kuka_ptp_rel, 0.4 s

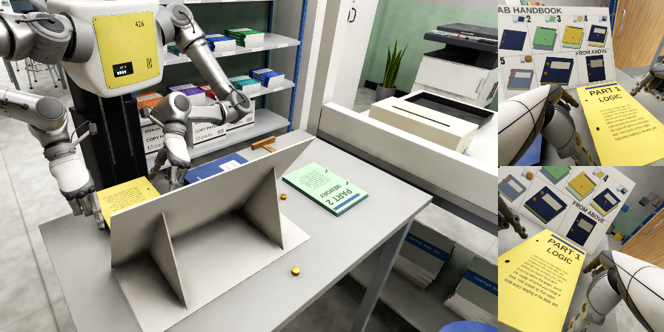R joints 56 98 -81 139 -146 57 -80, 418 -376 34, 3 8 -100, 94 -33 0, 74, tips 9 -10 133, 17 112 134, 7 47 81, -11 43 72. L joints 45 12 -72 115 13 -76 97, 464 -209 36, -14 -51 -85, -98 22 3, 74, tips 9 10 133, 16 -112 134, 6 -47 81, -11 -43 71. Torso joints 721. Base. Camera 1054 -636 565, -48 69 -55, 81 59 4

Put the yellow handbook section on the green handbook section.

R: PTP_REL {A1 0.29, A2 -2.07, A3 0.53, A4 0.24, A5 0.02, A6 2.32, A7 0.77}
R: GRIP(73.4)
L: PTP_REL {A1 0.13, A2 -1.59, A3 -0.38, A4 -1.39, A5 -0.54, A6 -0.11, A7 0.26}
L: GRIP(73.3)
